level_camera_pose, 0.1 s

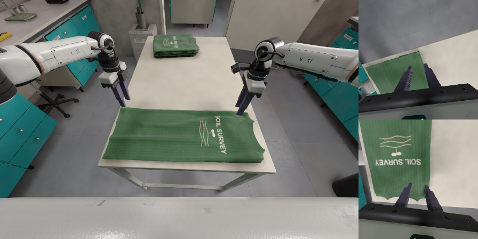R 280 465 388, -1 99 -10, 18 10 98, 43. L -264 465 439, -1 100 -9, 18 9 98, 40. Base. Head 0 55. Camera 1345, 0 82 58, 100 0 0
R570616347499599490518510598043 L434616360499600491518509598040 B500500500 E500500

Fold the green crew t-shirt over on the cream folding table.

R564616341499600491529509595044 L440616359499600491529509595042
